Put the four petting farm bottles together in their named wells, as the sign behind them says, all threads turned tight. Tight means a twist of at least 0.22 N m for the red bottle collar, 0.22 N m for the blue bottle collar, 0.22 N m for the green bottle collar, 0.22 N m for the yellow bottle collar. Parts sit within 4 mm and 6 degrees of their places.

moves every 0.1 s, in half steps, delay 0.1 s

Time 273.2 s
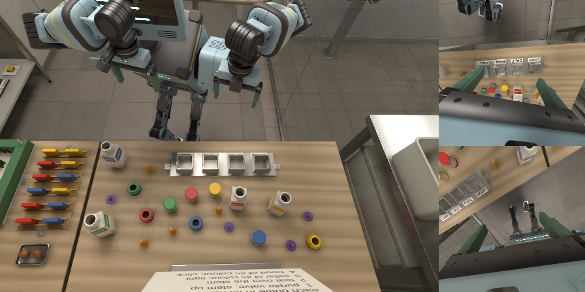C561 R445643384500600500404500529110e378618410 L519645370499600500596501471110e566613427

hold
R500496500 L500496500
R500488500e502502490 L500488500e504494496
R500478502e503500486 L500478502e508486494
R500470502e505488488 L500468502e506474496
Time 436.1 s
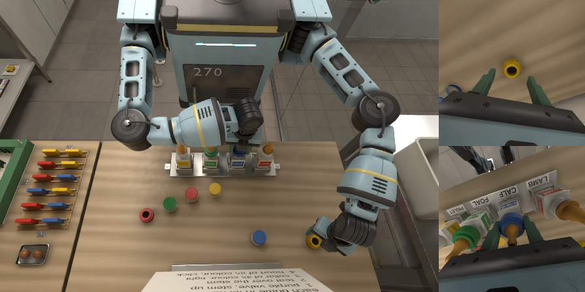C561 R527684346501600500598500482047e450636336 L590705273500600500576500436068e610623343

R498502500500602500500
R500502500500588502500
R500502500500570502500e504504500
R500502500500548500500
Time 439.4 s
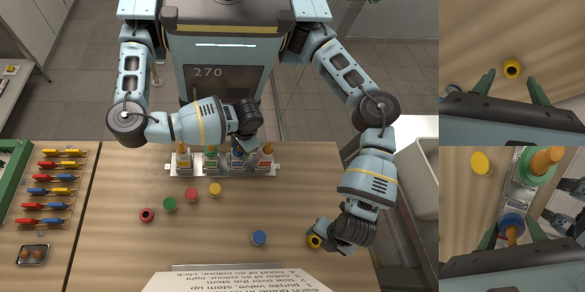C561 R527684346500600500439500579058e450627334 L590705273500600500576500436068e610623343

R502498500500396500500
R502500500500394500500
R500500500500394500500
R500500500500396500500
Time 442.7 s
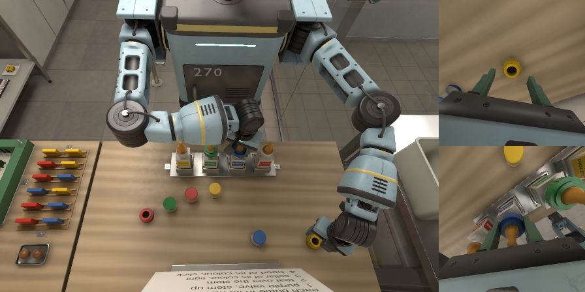C561 R527684346500600500412499548047e450626334 L590705273500600500576500436068e610623343

R500500498500608498500
R500500498498608500500
R500500498498604500500
R500500500498590500500
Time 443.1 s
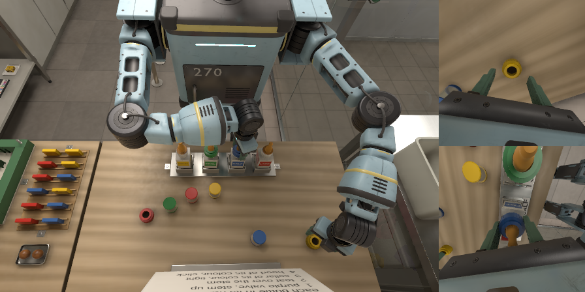C561 R527684346500600501474499597047e450629335 L590705273500600500576500436068e610623343

R500500498498572500500
R500502498498550500500
R500502498498534500500
R500502498500518500500
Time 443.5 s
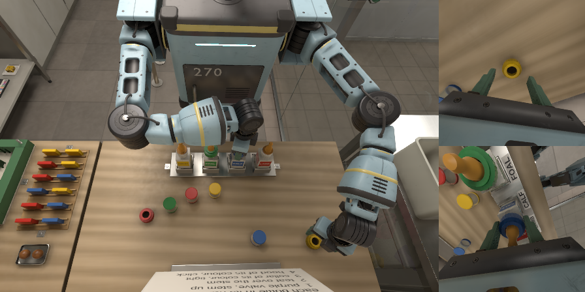C561 R527684346500600500527500596048e450631335 L590705273500600500576500436068e610623343

R500502498500508500500
hold
hold
R500502498500502500512
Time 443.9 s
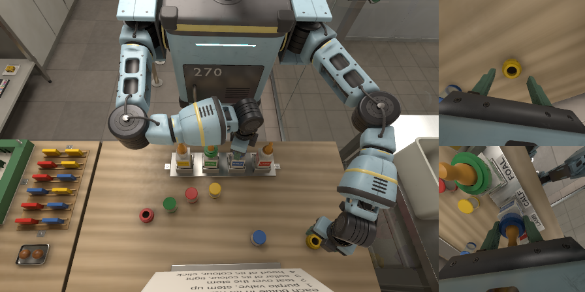C561 R527684346500600500534500594046e450631335 L590705273500600500576500436068e610623343

hold
hold
R500500500
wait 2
R500480500 L500518500
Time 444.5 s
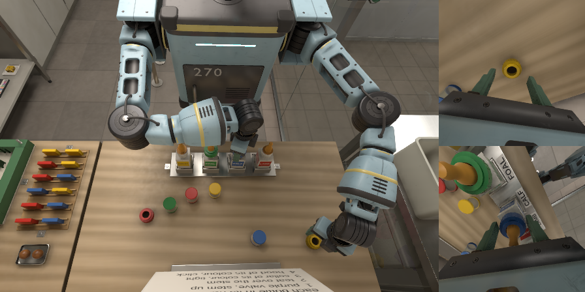C561 R527684346500600500535500594058e450631335 L590705273500600500576500435068e610623343

R500458500500498500500 L500538500
R498436498500492500500 L500546500
R492422494500486500510 L502542500
R481424489500482500500 L500532500
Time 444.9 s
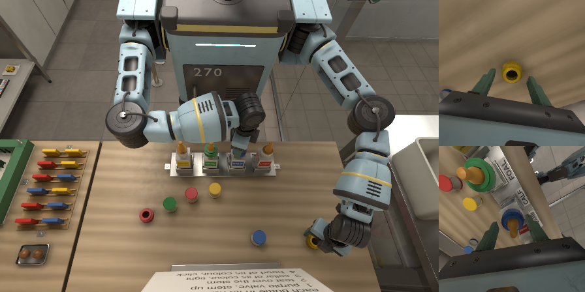C561 R527676345500600500533500594058e450626334 L590711273500600500577500436068e609628342

R471438483500478500500 L498522500500500500471
R457458476500478500500 L500510500
R442474467500476500500
R428494457500472502500
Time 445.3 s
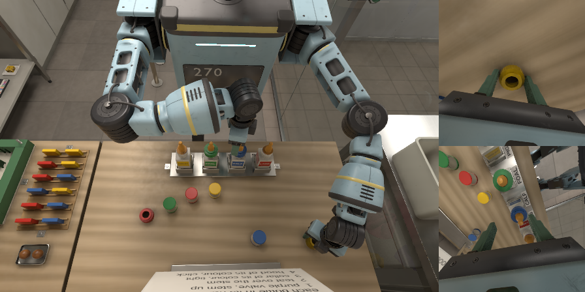C561 R520662342500600500518500598068e443619334 L590716273500600500576500436048e607631342

R418514452500470502500
R414530450500470500500
R414538450500468500500 L498496500
R416544450500466502500 L498480500500498500500
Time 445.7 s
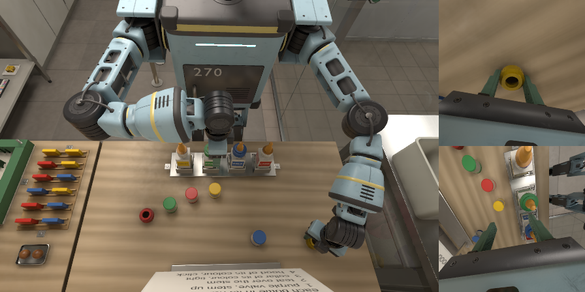C561 R503664331500600500496500600068e426621337 L590716273500600500577500436047e607631342

R420548452500468502500 L494460504500492500500
R420550452500468500500 L481444513500484500500e520452505
R418550454500466500500 L461434526500476500500e520442505
R418550454500466502500 L442436539500472500500e518446507
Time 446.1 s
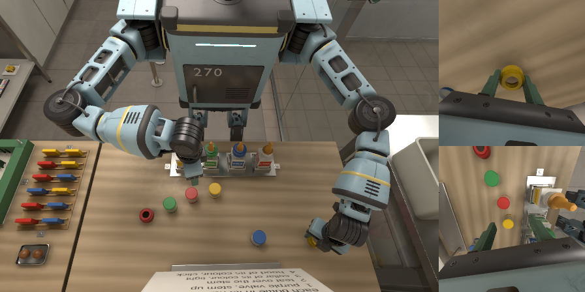C561 R485675320500600500471500596068e411626343 L588709274500600500580500441047e610625343

R420550454500468500500 L428448547502470500500e512454505
R420552454500468500500 L422460552502468500500e502460502
R420550454500466502500 L418466554500468500500e496464498
R420546452498466500500 L414462552500468502500e488464497
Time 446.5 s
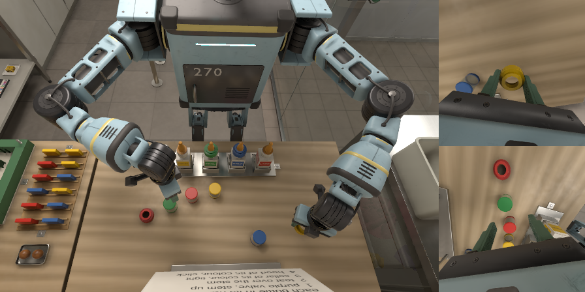C561 R467686310500600501448499586068e401630350 L573697284500600500592500460047e613614344

R424550455500468500500 L416470554502468502500
R434546461500472500500 L414466552500466500500
R449546470500476500500 L414468554500468500500
R465542480500482502500 L416468554500468500500e463468490
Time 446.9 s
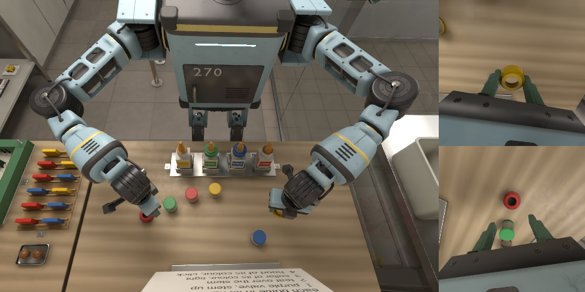C561 R451696300500600501430500571068e396633354 L554689296500600500599500484047e609607343

R484534491498490502500 L418468554500468500500e457468490
R496520496498496500500 L416466554500468502500e453470490
R498508498 L414466554500468502500e449470490
L416470552500468500500e444474491
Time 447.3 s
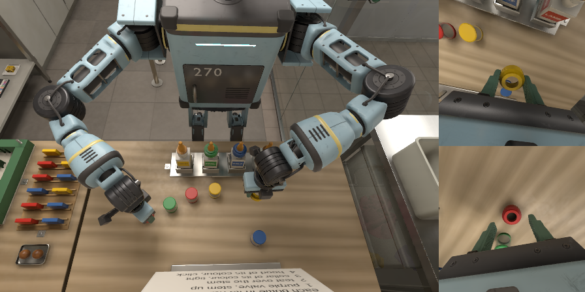C561 R446704296500600500423500564068e396635354 L535681308500600499600500508047e600600341

L416468552500468500500e440472493
L416466554500466500500e436470497
L416468554500468502500e434474499
L416466552500468502500e432472503
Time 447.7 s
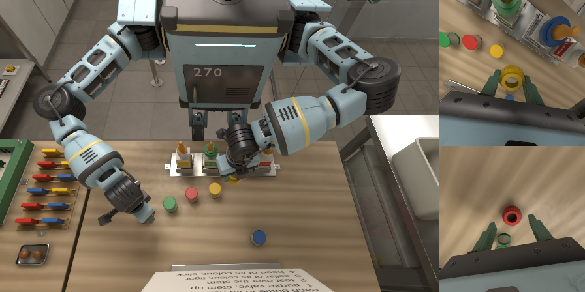C561 R446704296500600500423500564068e396636354 L516674320501600500595500533047e587593339

L416468552500468500500
L414468552500468500500
R500500500 L414466554500468502500
L418468552500468502500
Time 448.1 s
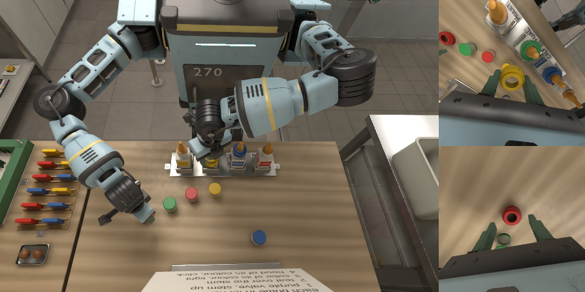C561 R446704297500600500423500564068e396635354 L498667331501600500584500554047e570588340

L422472550500470500500e427476523
L434482543500476500500
L445494533498482502500
L465514522500486502500
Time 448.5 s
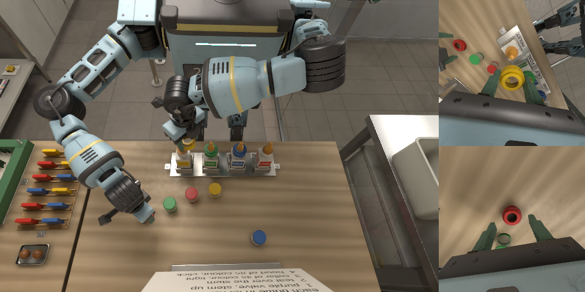C561 R446704296500600500423500564068e396635355 L481661342501600500570500571047e555583345

L482530511500492500500
L494538502500496500500
L498536500
L500524500
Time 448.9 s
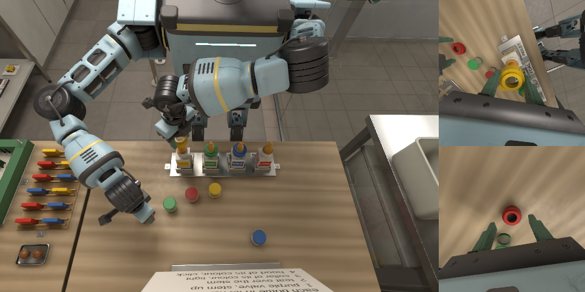C561 R446704297500600500423500564068e396635355 L475666346500600500565500576047e549586345

L500510500
hold
L502502500
hold
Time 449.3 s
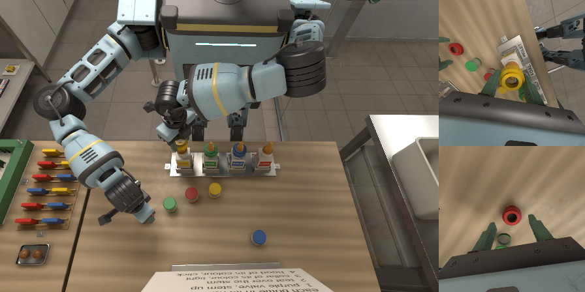C561 R446704296500600500423500564068e396635355 L475670346500600500564500576047e548588345

hold
L500514500
L500528500
L500532500e492510498
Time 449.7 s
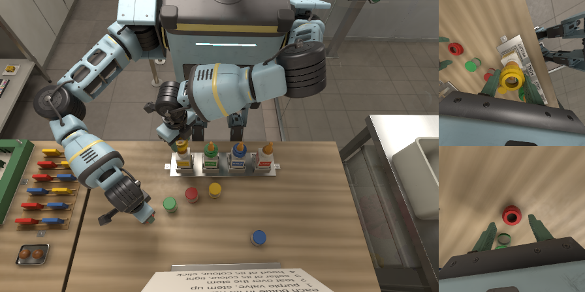C561 R446704296500600500423500564068e396635355 L476671346500600500565500576047e548589344

L500530500
L500528502
L500524502
L502520500
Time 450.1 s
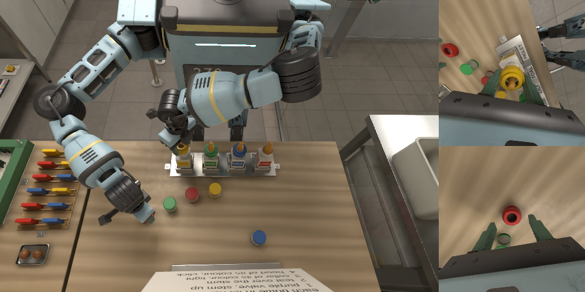C561 R446704297500600500423500564068e396636354 L476678346500600500565500576047e546591344

L500514500
L500508500
hold
hold
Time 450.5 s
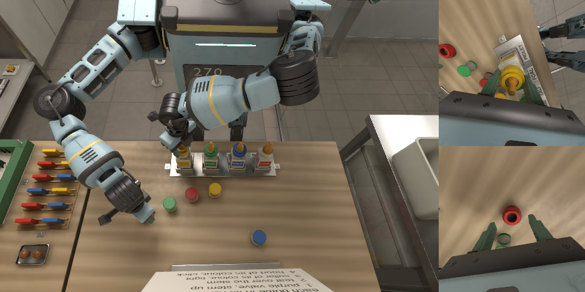C561 R446704296500600500423500564068e396635354 L476681346500600500565500576047e546593344

hold
L500504500500524500500
L500504500500550500500
L500504500500576500500e504514494
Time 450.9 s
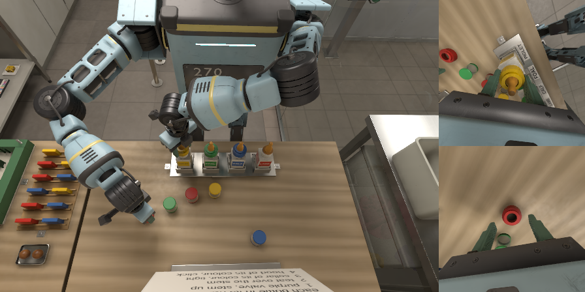C561 R446704297500600500423500564068e396636354 L476681346500600500573500568047e546594343

L500504500500596500500
L500504500500608498500
L500504500500608498500e506522492
R500500500 L500504500502608498500
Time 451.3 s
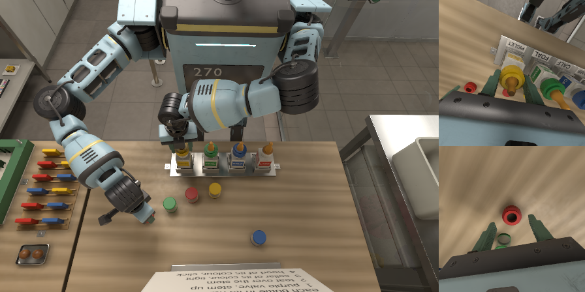C561 R446704297500600500423500564068e396636354 L475681346500600500600500503047e548598341

L502504502502608498500e506518494
L502504502502610498500
L502504502502610498500
L502504502502608498500e502516496
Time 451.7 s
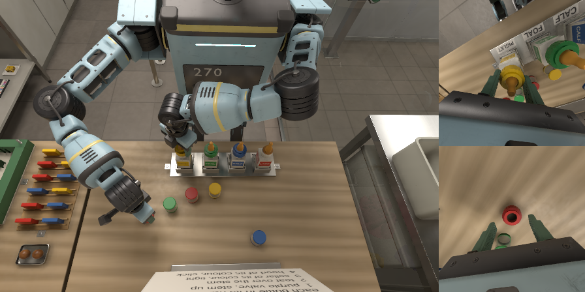C561 R446704297500600500423500564068e396636354 L475681346499600500570500429047e549602340

L502504502500608498500
L502504502500608498500
L502504502502610498500e500516498
L502506500502608496500
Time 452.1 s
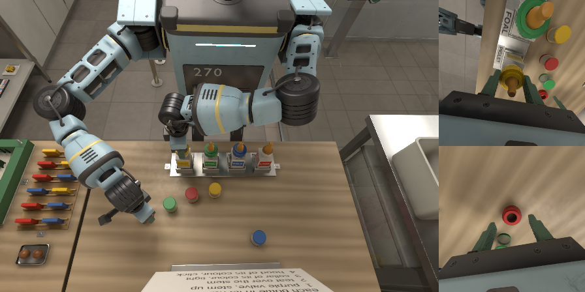C561 R446704297500600500423500564068e396636354 L475681346499600500497500400047e550605339

L502504502500608496500
L502504502500608498500e500512498
L502504500502608498500
L502506500502608498500e500510498
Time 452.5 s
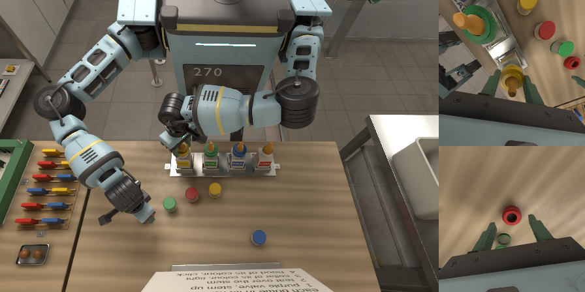C561 R446704297500600500423500564068e396636354 L475681346499600500425499434047e551608339

L502504502502608498500
L502504502500608498500
L502504502500608496500e498510500
L502506500502608496500
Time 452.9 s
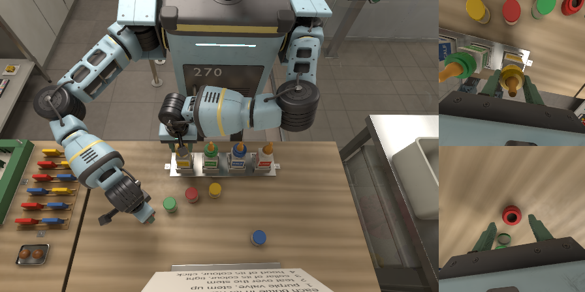C561 R446704297500600500423500564068e396636354 L476681346499600500400499509047e552610338

L502506500502610496500e498506500
L502506502500608496500
L502506502500606496500
L502506500500592496500
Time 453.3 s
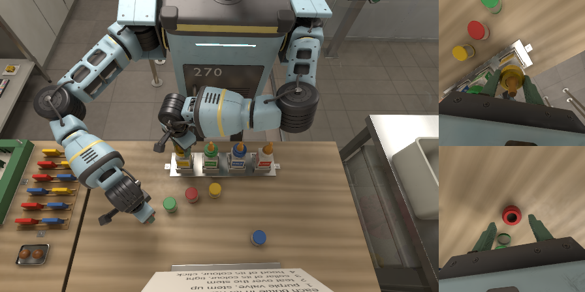C561 R446704297500600500423500564068e396636354 L475681346499600500438500578047e552612338

L502506500500574498500e498502500
L502506500500550498500
L502506500500530498500
L502504500500516498500
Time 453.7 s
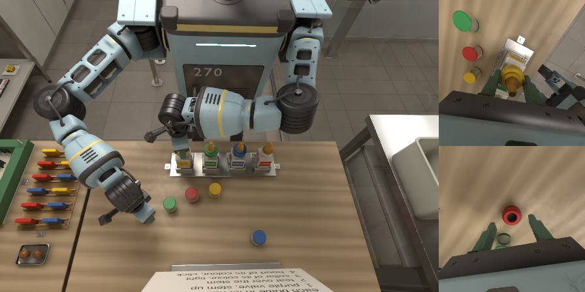C561 R446704297500600500423500564068e396636354 L476681346499600500481500598047e552612338

hold
hold
L500504500500500498511
hold
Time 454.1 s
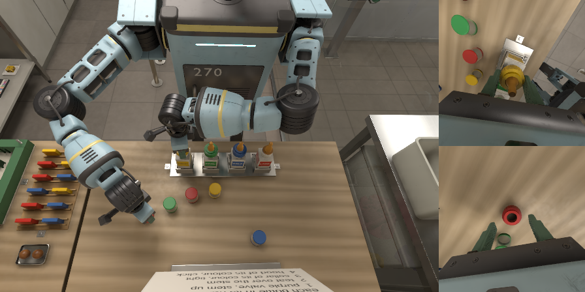C561 R446704297500600500423500564068e396636354 L476681346499600500485499599047e552613338

hold
L500500500
L500500500498496500500
L500500500498478500500
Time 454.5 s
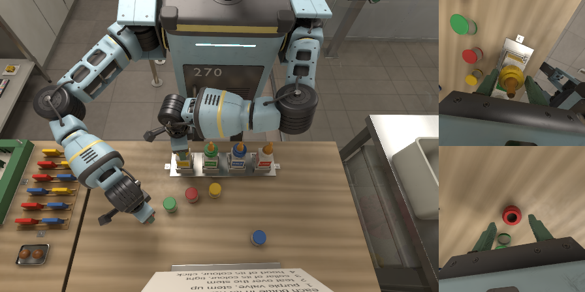C561 R446704297500600500423500564068e396636354 L476682346500600500485500599058e551613338

L500500500500452500500
L500500500500424500500e498494502
L500500500500402500500
L500500500498394502500
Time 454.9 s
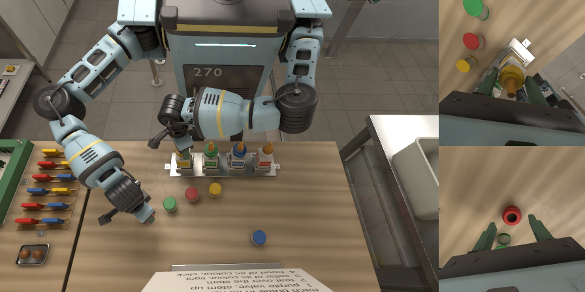C561 R446704296500600500423500564068e396635354 L476682346500600500444500583058e551612338

L500502500498392502500e500492500
L500500500500390500500
L500500500500392500500e498490502
L500500500500392500500
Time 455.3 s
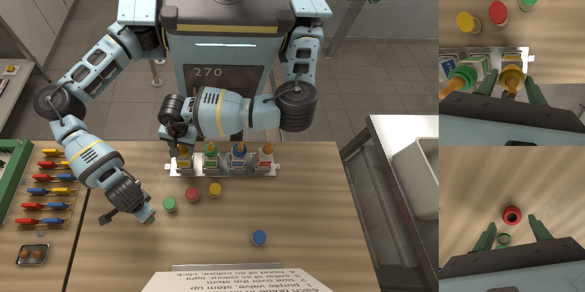C561 R446704297500600500423500564068e396636354 L476682346500600500401500515058e551611338

L500500500498392500500e498488502
L500500500498390502500
L500500500498392502500
L502500500500392500500e498488502
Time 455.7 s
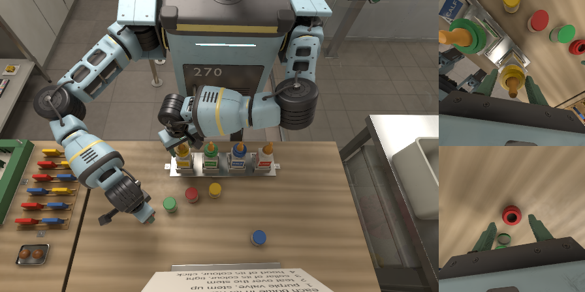C561 R446704297500600500423500564068e396636354 L476682346500600500422500438058e551609338

L500500500500390500500
L500500500498392502500
L500500500498392502500e498486502
L500500500500392500500
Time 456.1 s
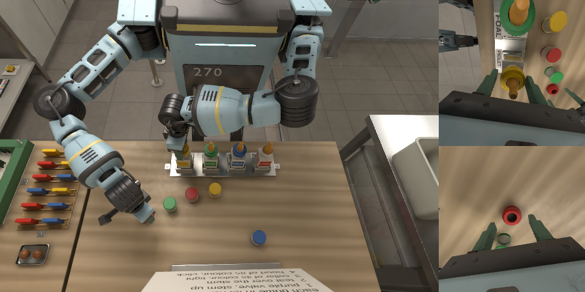C561 R446704297500600500423500564068e396635354 L476682346500600500493500400058e550607339

L500500500500392500500e494484504
L500500500500394502500
L500500500500392502500e496484504
L500500500500392500500
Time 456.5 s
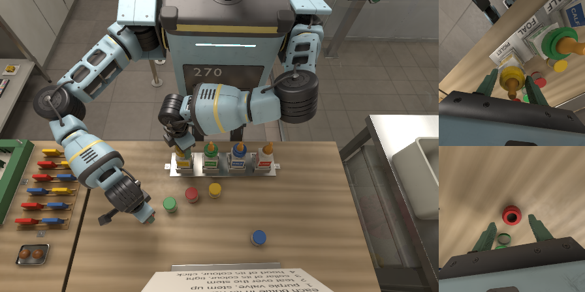C561 R446704297500600500423500564068e396636354 L476682346500600500568500427058e549604339

L500500500498394500500
L500500500498408502500e496484506
L500500500500428502500
L500500500500450500500
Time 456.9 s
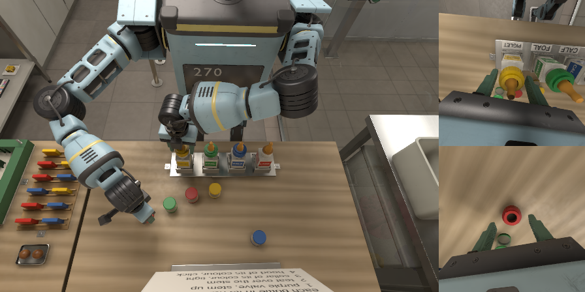C561 R446704296500600500423500564068e396635354 L476682346500600499600500491058e548600341

L500502500500470500500
L500498498500486500500
hold
L500500500
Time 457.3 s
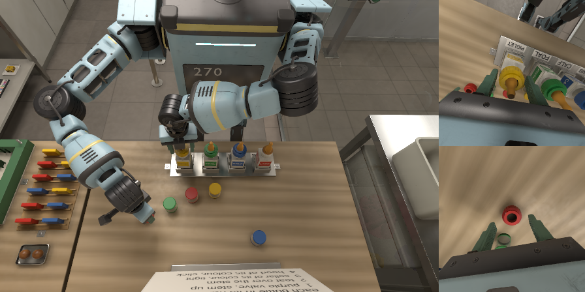C561 R446704297500600500423500564068e396635355 L476682346500600500599500512058e548599341

L500500500500502500481
hold
L500500500500500500500
hold
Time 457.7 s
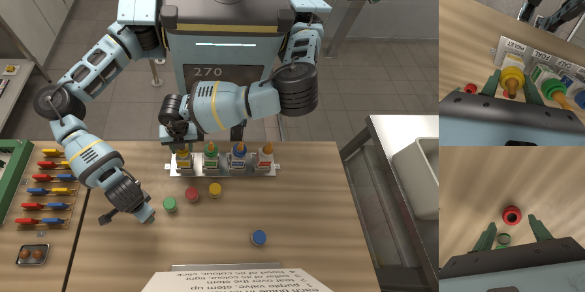C561 R446704297500600500423500564068e396635355 L476682346500600500599500511047e548599341

L500500500500504500500
L500500500500522500491
L500502500500544500500e502502498
L500502500500570500500
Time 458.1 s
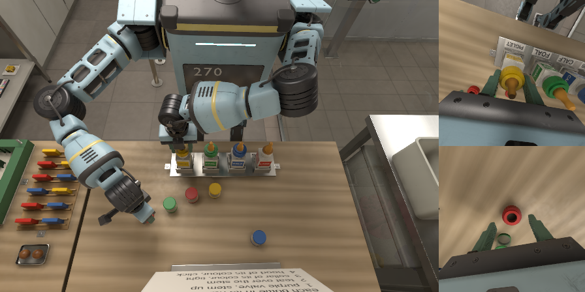C561 R446704297500600500423500564068e396635355 L476682346500600500600500500047e548600341

L500502502502590500500
L500502502502600498500e506516496
L500502502502602498500
L500502502502602498500
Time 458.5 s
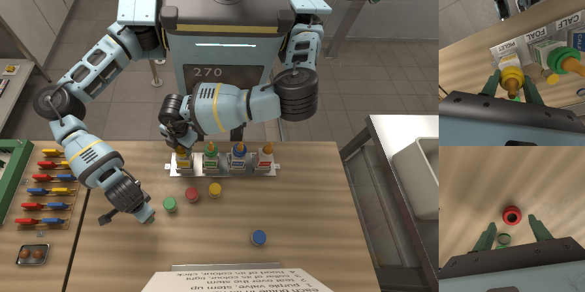C561 R446704296500600500423500564068e396635354 L476682346500600500578500437047e549602340

L500502502502602500500e504514496
L500502502502600500500
L500502502502602498500
L500502502502602498500e500512498
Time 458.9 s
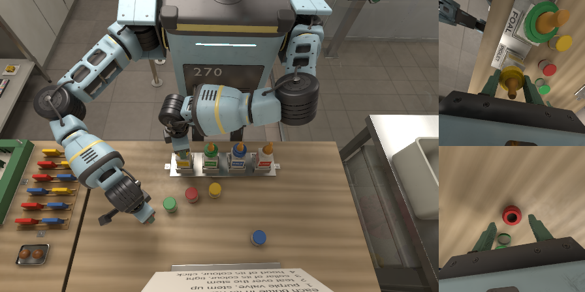C561 R446704297500600500423500564068e396635354 L476682346499600500512500401047e550605339

L500502502502600498500
L500502502502602498500
L502502502502602498500e502510498
L502502502502600498500
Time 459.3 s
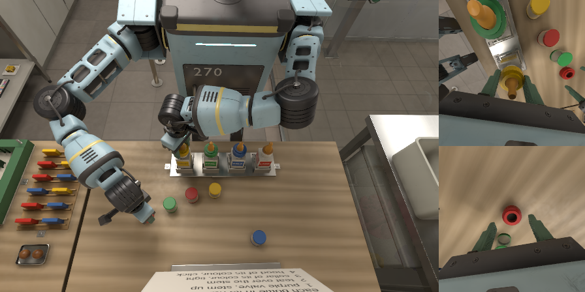C561 R446704297500600500423500564068e396635355 L475682346499600500439499421047e551608339

L502502502502600498500
L502502502502602498500e498508500
L502502500502602496500
L502502500500600496500
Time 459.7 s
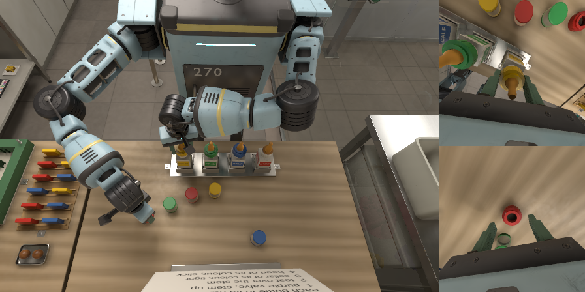C561 R446704296500600500423500564068e396635355 L475682346499600500401499486047e551610338

L502502500500600496500e498506498
L502502500500600496500
L502502500500600496500
L502502500500602496500e498504502
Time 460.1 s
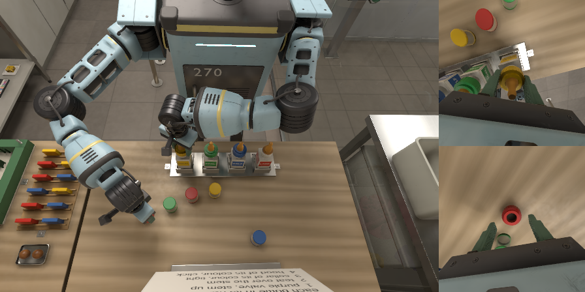C561 R446705297500600500423500564068e396636354 L475682346499600500419499558047e551612338

L502502500500600498500
L502502498500584498500
L502502498500568498500e496500500
L502502498500546498500
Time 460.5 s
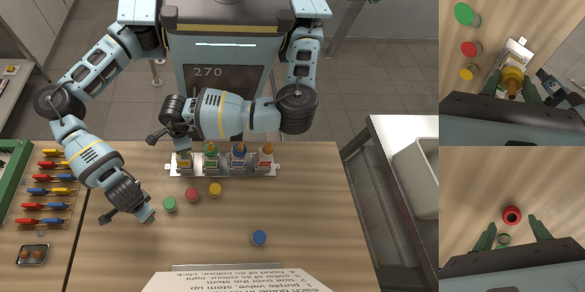C561 R446704297500600500423500564068e396635355 L476682346499600501474499597047e552614338

L502502500498526498500
L502502500498512498500
hold
hold
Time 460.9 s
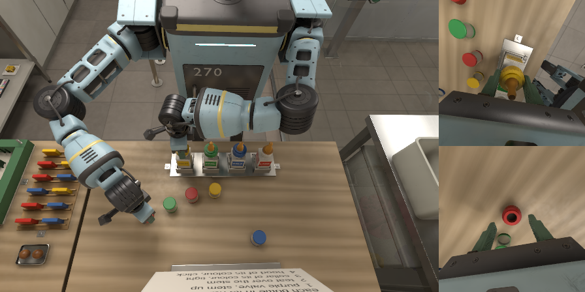C561 R446704297500600500423500564068e396636354 L476682346499600500492500600047e552613338

L500502500500500498511
hold
hold
hold
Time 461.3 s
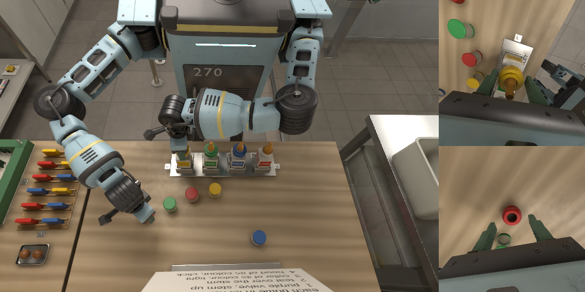C561 R446704297500600500423500564068e396636354 L476682346500600501493499600058e552613338

L500500498498496500500
L500500498498476500500
L500500500500452500500
L500500500500424500500
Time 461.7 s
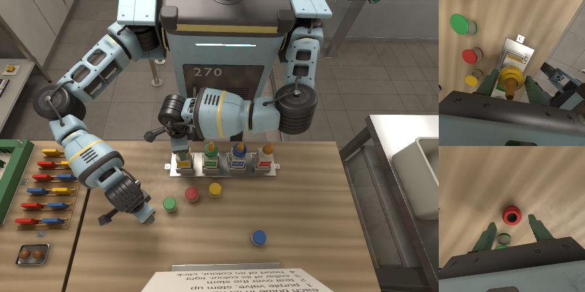C561 R446704297500600500423500564068e396635354 L476682346500600500480500598058e551613338

L500500500500404502500e500490502
L500500500498392502500
L500498500498392500500
L500502500500392500500e498494500
